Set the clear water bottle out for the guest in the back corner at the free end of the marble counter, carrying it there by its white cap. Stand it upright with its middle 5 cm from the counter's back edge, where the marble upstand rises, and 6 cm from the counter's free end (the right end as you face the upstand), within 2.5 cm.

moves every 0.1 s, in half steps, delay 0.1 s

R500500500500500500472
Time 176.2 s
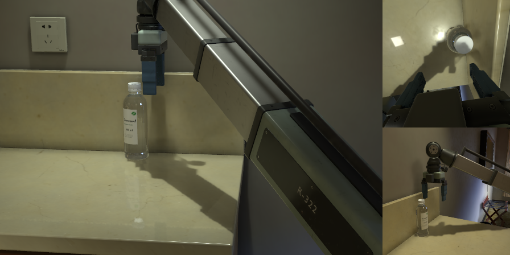C515 R480570582500600500512500599094e490523561

R500498500502504501500
R497494501501512503500
R497490501503522503500
R497486503507532504500
R495482503509536505500
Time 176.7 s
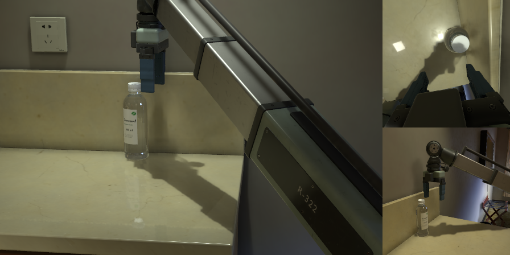C515 R480569582499600502523498597076e491522561

R494482504506536506500
R494482504506538506500
R494484504506538506500
R492484504509538505500
R492484506509536505500
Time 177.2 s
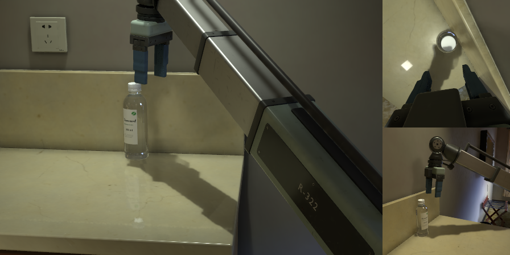C515 R478564583495599511557494582066e491518557

R490484505508538507500
R490486505506538506500
R490486505507536504500
R489486507507536504500
R487488508508536507500
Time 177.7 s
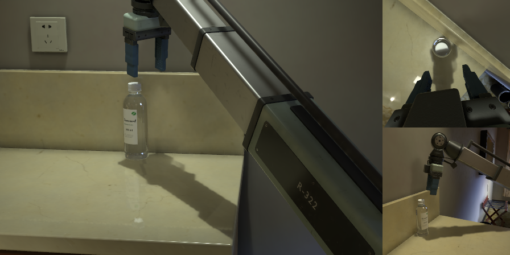C515 R476561584495598518579493561066e490516555

R487490508508538507500
R487494508506538506500
R486494510507538504500
R486496510507538504500
R484498509509538505500
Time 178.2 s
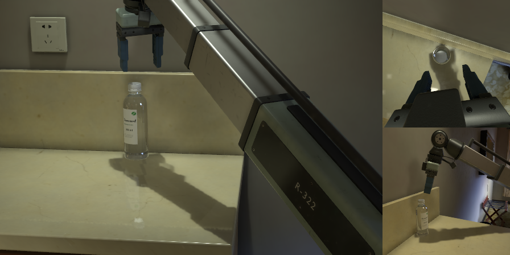C515 R472558587498596527596494527066e484514552

R486502510508536507500
R486504510508536507500
R489506509506534506500
R489506509507532504500
R494506506505526504500
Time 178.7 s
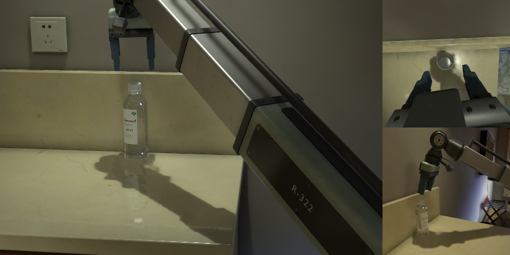C515 R469559589502595532600498499066e480516551

R494504504503518503500
hold
R499500502500502500500
hold
R500500500
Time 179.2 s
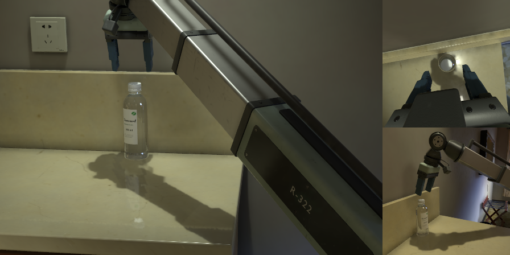C515 R468560590504594534599500488066e478517551

hold
R499510502
R502522507
R503534511500502500500
R502540513
R500540513
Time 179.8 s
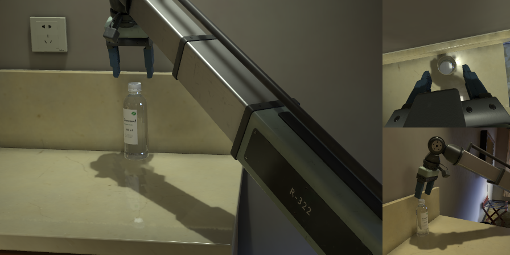C515 R468566592504594534599500487066e478522553

R501534511502500501480
R501524509
R502516507
hold
R500502500
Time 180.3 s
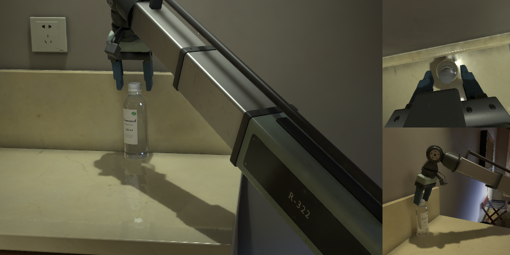C515 R468572594504594534599500487048e478527554

R500500500500500500477
hold
R500500500
hold
hold
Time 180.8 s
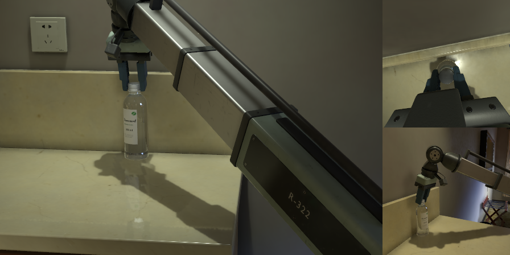C515 R468572594504594534599500487030e478528555

hold
R500492500
R499484497
R500474494
R499468489
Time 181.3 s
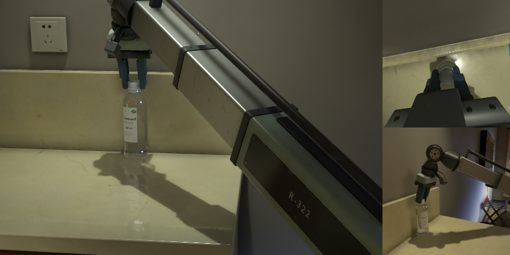C515 R468569593504594534599500487030e478525554

R497470489
R497480489
hold
hold
hold
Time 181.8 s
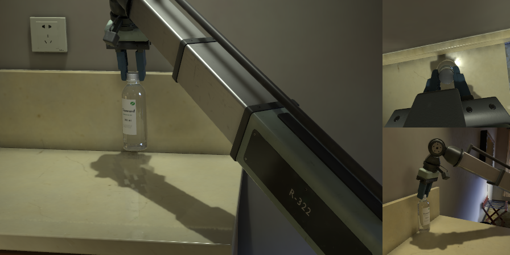C515 R468566591504594534599500487030e478522552

hold
R511496497
R527494496
R547494492
R560494491
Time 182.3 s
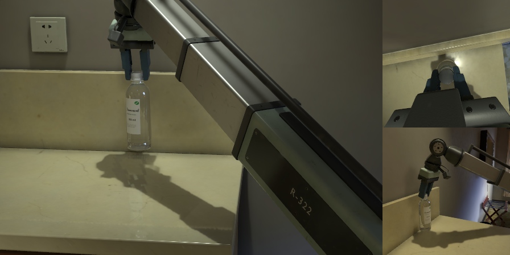C515 R471565591504594534599500487030e480522552

R576494487
R587494487
R590494488
R593494487
R591498486
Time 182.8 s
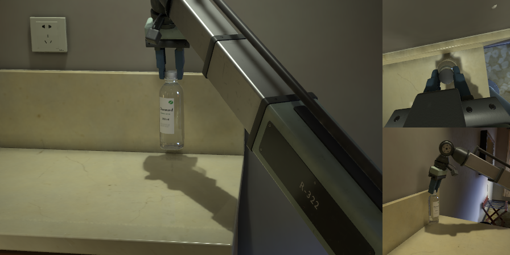C515 R494564588504594534599500487030e502521548

R589502486
R582506487
R568510491
R549518493
R531524496
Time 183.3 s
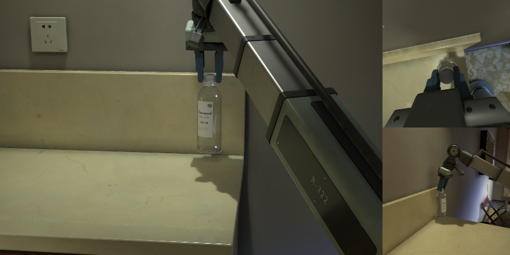C515 R514567585504594534599500487030e519524544

R514524496
R504518499
R500512500
R500508500
hold
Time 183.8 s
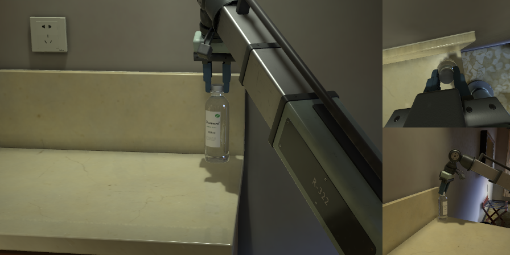C515 R516572585504594534599500487030e521529544

R498502499
R500500500
hold
hold
R500502500500500500527
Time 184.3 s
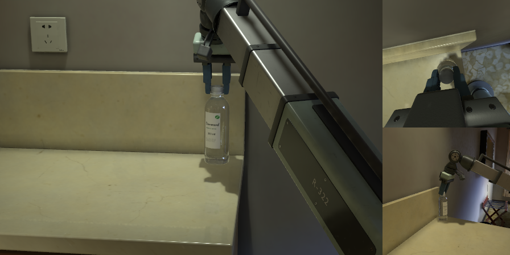C515 R515572585504594534599500487030e521529544

hold
hold
hold
hold
hold
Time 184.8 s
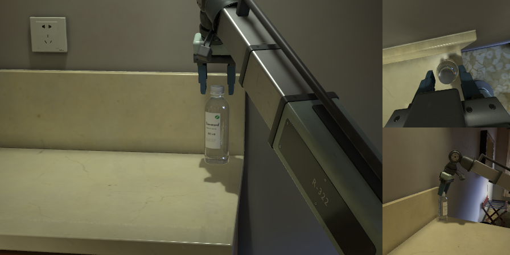C515 R515572585504594534599500487057e521529544

hold
hold
R499490496500500500538
R497474489
R497452476
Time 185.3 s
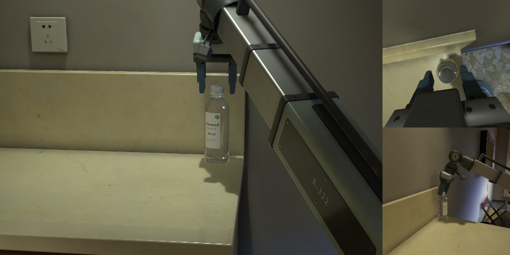C515 R515570583504594534599500487057e521527543

R496436463
R495426452
R492432447
R493446451
R496464463
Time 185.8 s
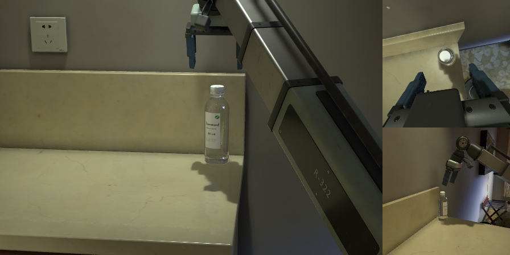C515 R514553572504594535599500487094e519513533

R498482480
R499492491
hold
hold
hold
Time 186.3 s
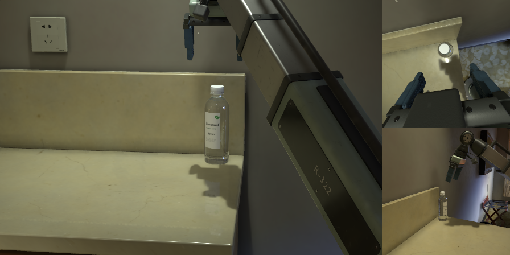C515 R513551569504594534599500487094e519511530

hold
hold
hold
hold
hold
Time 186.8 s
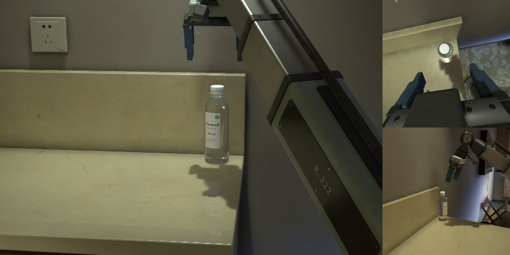C515 R513551569504594534599500487094e519511530

done
